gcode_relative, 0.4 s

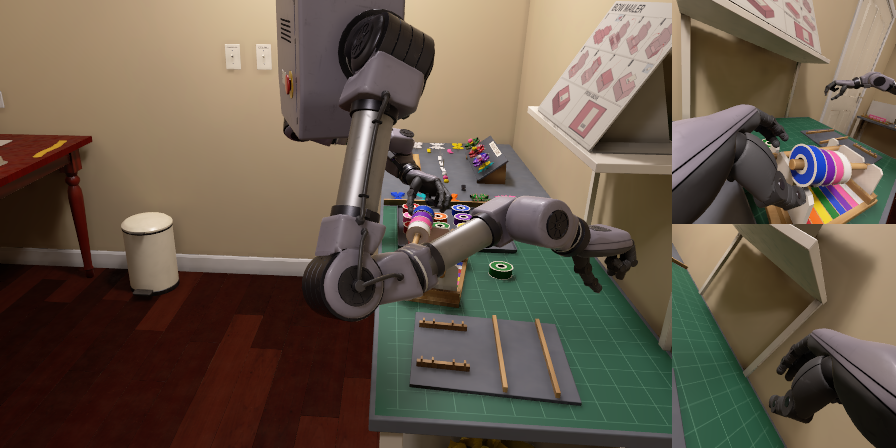R 410 -309 217, 42 0 -91, 88 25 41, 30, tips 15 24 124, 22 69 125, 5 69 126, -11 40 66, -27 38 59. L 318 287 136, -32 -75 -58, -80 54 -26, 68, tips 14 -5 124, 24 -87 125, 5 -87 126, -12 -41 58, -27 -38 53. Base. Camera -234 -1056 670, 20 90 -38, 98 -22 0

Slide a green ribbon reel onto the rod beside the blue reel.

T2 G91 G1 X25.9 Y-18.7 Z4.7 A6.3 B-11.0 C-9.2 S73.5
T2 M100 (thumb) 1.0 -1.2 0.0
T2 M100 (ring) 0.2 1.0 5.0
T2 M100 (little) 0.4 0.4 4.3
